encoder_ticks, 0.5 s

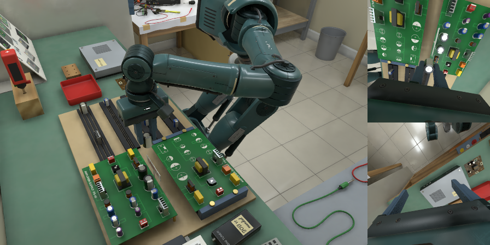R joints 116 55 -97 112 -71 97 -122, 401 -229 218, 0 0 -100, 0 100 0, 110. L joints 96 86 -86 97 -88 100 121, 383 501 148, 0 0 -100, 94 35 0, 24. Torso joints 343. Base. Camera 371 1035 656, -12 -74 -66, -99 15 0
3367,2670,941,3325,1242,3154,658,110,3140,3031,1069,3154,1042,3183,3427,24,343,0,0,2048

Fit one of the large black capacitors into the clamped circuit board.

3361,2670,950,3325,1240,3158,660,110,3144,3210,966,3216,1011,3094,3306,0,343,0,0,2048
